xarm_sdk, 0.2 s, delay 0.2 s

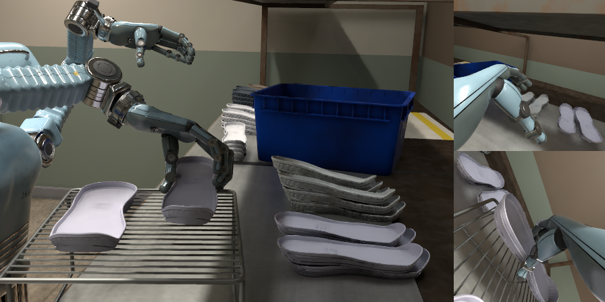R 591 -228 1171, 11 -46 -88, 98 17 3, 74, tips 16 44 128, 25 132 128, 6 138 128, -11 134 123, -28 134 107. L 432 225 1349, 49 -56 -67, -82 -56 -13, 108, tips 16 -23 126, 25 -155 127, 7 -155 127, -11 -156 122, -28 -156 103. Camera 780 -1121 1459, -14 96 -24, 99 14 2
right.set_servo_cartesian([590.8, -227.6, 1170.9, 177.8, 27.8, 98.8])
right.set_gripper_position(583)
right.move_thumb(16.2, 44.5, 128.2)
right.move_index(25.0, 132.3, 127.6)
right.move_middle(6.4, 137.8, 127.7)
right.move_ring(-11.2, 133.8, 122.8)
right.move_little(-27.5, 134.1, 106.6)
left.set_servo_cartesian([432.1, 225.4, 1349.4, -169.1, -46.6, -63.6])
left.set_gripper_position(850)
left.move_thumb(16.1, -22.9, 126.3)
left.move_index(24.9, -155.2, 127.3)
left.move_middle(6.5, -155.1, 127.3)
left.move_ring(-11.3, -155.8, 122.4)
left.move_little(-28.0, -155.7, 103.1)

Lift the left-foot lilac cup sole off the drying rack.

right.set_servo_cartesian([586.3, -129.9, 1186.5, 177.5, 28.0, 103.5])
right.set_gripper_position(458)
right.move_thumb(16.2, 52.5, 128.2)
right.move_index(24.0, 122.3, 127.6)
right.move_middle(6.4, 129.8, 126.7)
right.move_ring(-11.2, 131.7, 122.9)
right.move_little(-27.5, 131.1, 106.6)
left.set_servo_cartesian([432.1, 226.1, 1349.2, -169.2, -46.7, -63.6])
